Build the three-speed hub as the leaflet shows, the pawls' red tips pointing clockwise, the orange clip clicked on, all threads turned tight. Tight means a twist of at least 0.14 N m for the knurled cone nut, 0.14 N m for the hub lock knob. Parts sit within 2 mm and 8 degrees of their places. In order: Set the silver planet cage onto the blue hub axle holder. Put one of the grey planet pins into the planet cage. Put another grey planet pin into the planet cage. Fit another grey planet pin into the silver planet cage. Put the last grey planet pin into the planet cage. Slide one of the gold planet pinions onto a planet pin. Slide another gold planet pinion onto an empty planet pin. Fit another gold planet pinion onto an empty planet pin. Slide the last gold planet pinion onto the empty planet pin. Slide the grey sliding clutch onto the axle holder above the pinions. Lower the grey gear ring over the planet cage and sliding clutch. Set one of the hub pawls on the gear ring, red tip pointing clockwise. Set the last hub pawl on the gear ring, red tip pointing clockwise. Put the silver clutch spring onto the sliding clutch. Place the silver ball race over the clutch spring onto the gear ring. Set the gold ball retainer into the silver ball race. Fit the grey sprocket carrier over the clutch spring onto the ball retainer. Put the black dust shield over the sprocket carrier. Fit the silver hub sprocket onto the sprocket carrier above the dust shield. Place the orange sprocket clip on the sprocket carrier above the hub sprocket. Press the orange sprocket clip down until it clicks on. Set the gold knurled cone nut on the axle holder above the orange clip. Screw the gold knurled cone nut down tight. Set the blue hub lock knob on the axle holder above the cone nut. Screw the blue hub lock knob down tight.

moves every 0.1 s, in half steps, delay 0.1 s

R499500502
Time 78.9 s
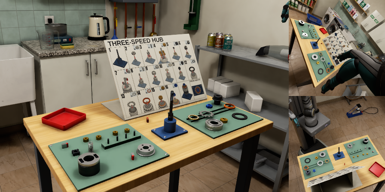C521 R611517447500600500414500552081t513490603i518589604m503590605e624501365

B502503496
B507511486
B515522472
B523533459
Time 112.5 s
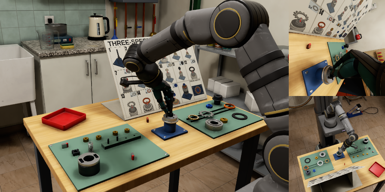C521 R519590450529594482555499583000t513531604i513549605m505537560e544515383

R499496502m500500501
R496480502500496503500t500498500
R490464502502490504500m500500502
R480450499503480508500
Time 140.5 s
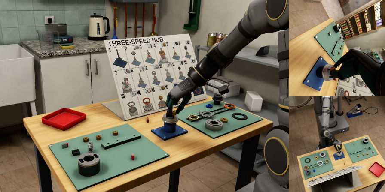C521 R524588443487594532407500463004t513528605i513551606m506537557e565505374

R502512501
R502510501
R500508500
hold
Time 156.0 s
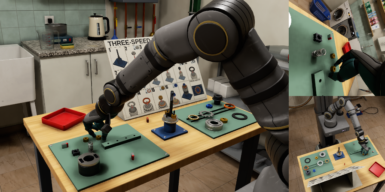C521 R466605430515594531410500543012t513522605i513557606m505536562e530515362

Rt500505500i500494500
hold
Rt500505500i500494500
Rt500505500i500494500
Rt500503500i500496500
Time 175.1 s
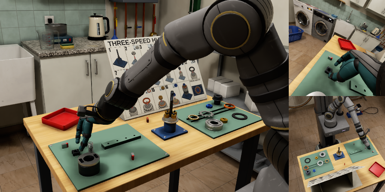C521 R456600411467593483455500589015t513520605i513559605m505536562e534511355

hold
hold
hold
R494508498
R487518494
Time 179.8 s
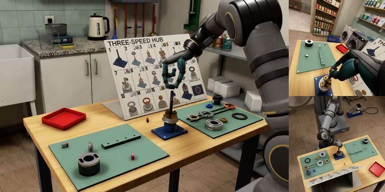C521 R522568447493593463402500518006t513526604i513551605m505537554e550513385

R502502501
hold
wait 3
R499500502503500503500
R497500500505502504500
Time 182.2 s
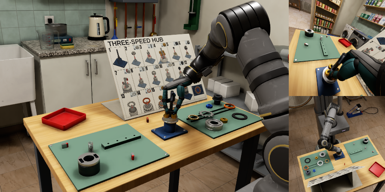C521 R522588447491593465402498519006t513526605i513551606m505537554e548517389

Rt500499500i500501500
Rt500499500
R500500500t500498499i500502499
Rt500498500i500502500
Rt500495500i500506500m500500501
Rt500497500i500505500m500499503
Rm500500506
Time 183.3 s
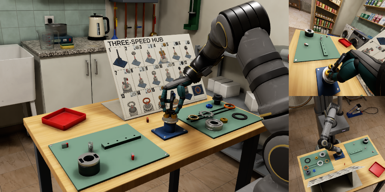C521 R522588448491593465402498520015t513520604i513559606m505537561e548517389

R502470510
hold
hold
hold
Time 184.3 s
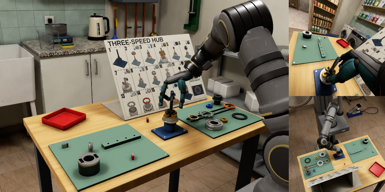C521 R522584449490593466402498522043t512505606i515577607m504544589e549516388

Ri504508498m502533508
Rm502518500
Rm501507499
hold
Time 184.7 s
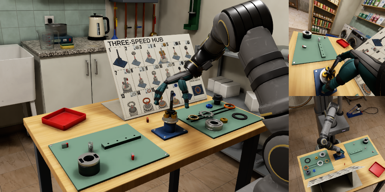C521 R522584449490593466402498522081t512490603i520589604m505588606e549516388

hold
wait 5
R497480495500504500500t500509501i500496501m500495500
R491462489500510500500t500510501i500490501m500490500
R477454475500514500500i500492501m500489500
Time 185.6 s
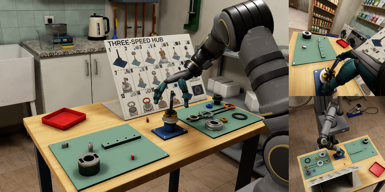C521 R521582448490593466403498523080t512494604i520586605m506587605e549516388

R463460460501518498500t500505500m500495500
R443476438501522498500
R429492423500528500500t500509501i500497500m500497500
R419508413500532500500t500501500i500500499m500498500
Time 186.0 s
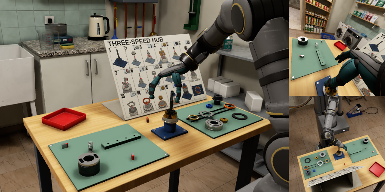C521 R512576439486594468407498537064t512502604i520579606m505579605e552507374

R416516410500534500500t500499500i500498499
R416522407500534497500i500499500
R415522409498534499500
R415524409500536500500
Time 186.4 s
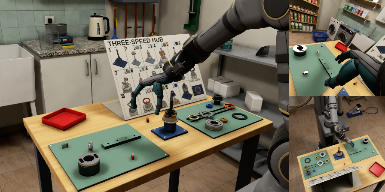C521 R499579424481594471415499553063t512502604i520577605m505578605e559503363

R415524409500536500500
R416526410501536498500
R418528414501534498500
R428530428500528500500
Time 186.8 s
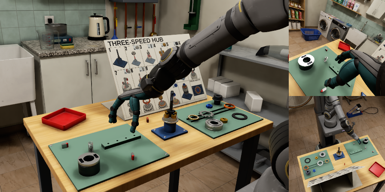C521 R482585406476594476431500572063t512502604i520577606m505578605e564501356

R439530440499522502500
R449530451499518502500
R456530459499516502500
R466530469499514502500
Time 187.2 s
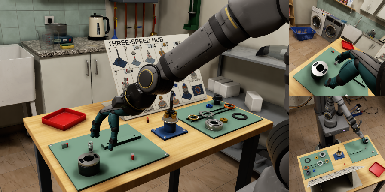C521 R473590398473594479439500579063t512502604i520577606m505578605e560501356

R479522482
hold
R499502502
hold
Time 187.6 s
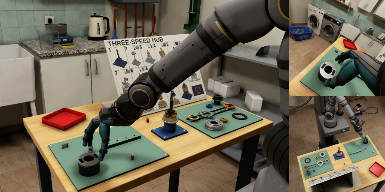C521 R469593394472594480443500582063t512502604i520577606m505578605e555502354

hold
R493512496
R485524493
R482534490
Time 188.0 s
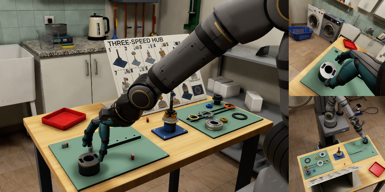C521 R469594394472594480443500582063t512502604i520577606m505578605e554502354

R488534492
R495524496
hold
hold
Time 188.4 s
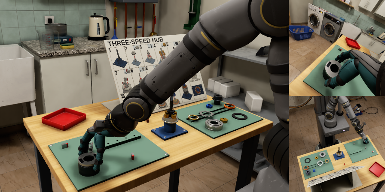C521 R467600392472594480443500582063t512502604i520577606m505578605e548504353

hold
Rt500504500i500498500m500497500
Rt500506500i500493500m500492500
Ri500490500m500490500
Rt500505500i500496500m500495500
Rt500505500i500501500m500501500
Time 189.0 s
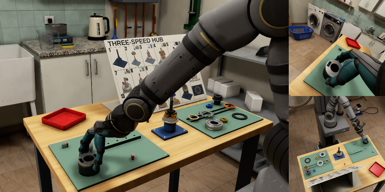C521 R467600392472594480443500582051t512506604i520570606m505570605e548504354

Rt501506500i500498500m500498500
Rt501517498i499491499m500491498
Rt502527495i499485498m499485496
Rt502529494i499485498m499484496
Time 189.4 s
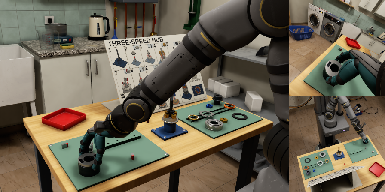C521 R467600392472594480443500582048t513509604i520570606m505570605e548504354

Rt502531493i499483497m500483496
hold
Rt502529493i499485498m500485497
R500494503500502500500t502526495i499488499m500488498
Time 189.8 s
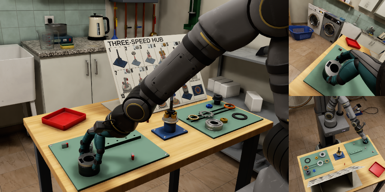C521 R467600392472594480443500582046t512509604i520568605m505568605e548504354

R505476507500508500500t502522496i499490499m500490498
R509454511500516500500t502518497i499491499m500491498
R523440520500524500500t502515498i499492499m500492498
R532436530500530500500t501513499i499493500m500493499
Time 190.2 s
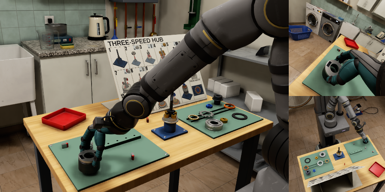C521 R468595393471594482448500585047t512509604i521569605m506568605e552503349

R543436539500536500500
R551436549500540500500t501516498i499493499m500492498e534496460
R557436554500544500500t502522497i499490499m499490498e524500450
R558436558500548500500t502526495i499488498m499487497e514504444
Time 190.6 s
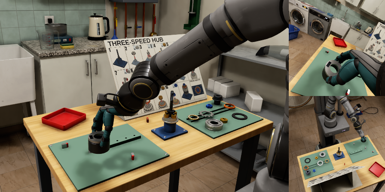C521 R475584400468594488468501595047t513509604i520568605m506568605e558502343

R560438556500548500500t502527495e506508447
R558442555501548498500t502526495e499510452
R558444555501548498500t502525495m500488497e493512459
R557444554501548498500t502523496i499489499m500489498e486512467
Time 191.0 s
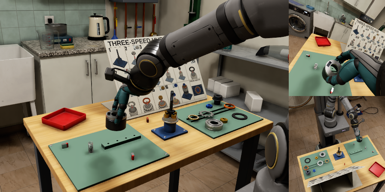C521 R484575409466594496492501600046t513509605i520568605m505568605e559503336

R557446557501548498500t502521497i499490499m500490498e481510476
R557446557501550498500t501520497e479508485
R558448558500550500500t501519497i499491499m500491498
R558452558500548500500t501518497
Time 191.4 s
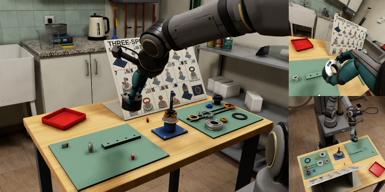C521 R495564420467594508525500597046t513509605i520568605m505568605e556505332

R561456560500548500500
R563460562501548498500
R566468564501548498500t501521497i499490499m500490498e472500529
R571480568501548498500t501522497e475498539
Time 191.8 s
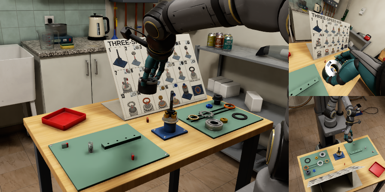C521 R506557431471594517552500585047t513509604i520568605m505568605e550506335

R571494571500546500500i499489499m500489498
R568512568500544500500
R557530557500538500500
R540552539501532498500
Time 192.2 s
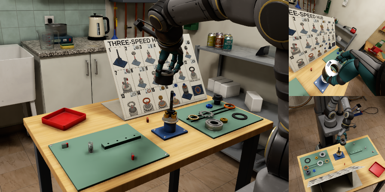C521 R516556441476594524572500570046t512509604i520568605m505568605e547505341

R523572522503522500500
R509592511
R503600503500504500500
R503588500
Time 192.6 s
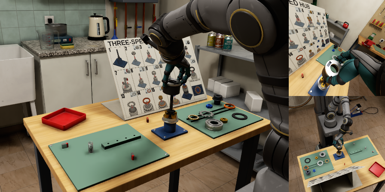C521 R522570447481594528582500558046t512509605i520568605m505568605e538509346

R503564500
R503534500
hold
R500502500
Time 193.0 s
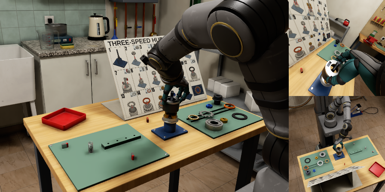C521 R522581447481594528582500557046t512509605i520568605m505568605e534511347

hold
hold
R500498503498500499500
R500498503493496496500
R500500503490494494500
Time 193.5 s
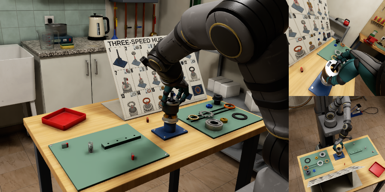C521 R522581447481595527582500558046t512509605i520568605m505568605e534511347

R502502501491494495500
R502504501
R502506501
R502510501
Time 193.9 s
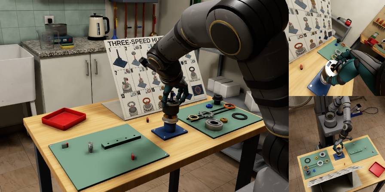C521 R522582447483596523580500560046t512509605i520568605m505568605e534511349

R502512501
R502512501
R502510501
R502512501
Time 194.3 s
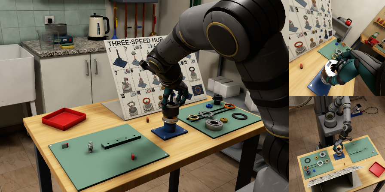C521 R522584447483596523580500560046t512509605i520568605m505568605e533511349

R502514501
R502516501
R499496502
hold
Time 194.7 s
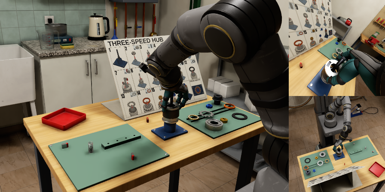C521 R522586447483596523580500560046t512509605i520568606m505568605e532512349

hold
hold
hold
hold
R502486501
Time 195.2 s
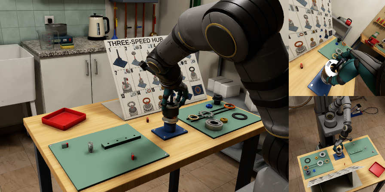C521 R522585447483596523580500560046t512509605i520568606m505568605e533511349

R502476501
R502478501
R503488500
hold
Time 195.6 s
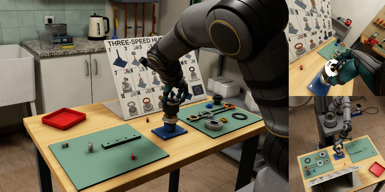C521 R522582447483596523580500560046t512509605i520568606m505568605e534511349

hold
hold
R502498501499502502500
R502500501498502506500t503522496i498489498m501489497
R503502500496502507500
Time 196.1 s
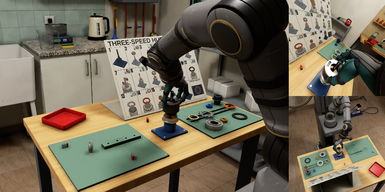C521 R522581447482596522580501559046t512509605i520568605m505568605e535510349

R503504500
R503506500
R502508501
R502510501t501520497i498490499m500490498
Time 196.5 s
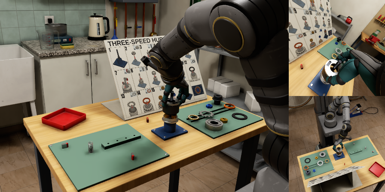C521 R522582447480596521581504559046t514509604i520568605m506568605e536510349

R502510501
R502510501t500519497m500491498
R502510501i499491499
R502512501
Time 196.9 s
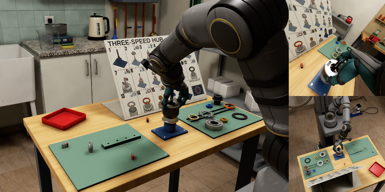C521 R522585447480596521581504559047t513509604i519569605m505568605e535510350

R502512501i499490499
R502512501
R502510501
R502510501
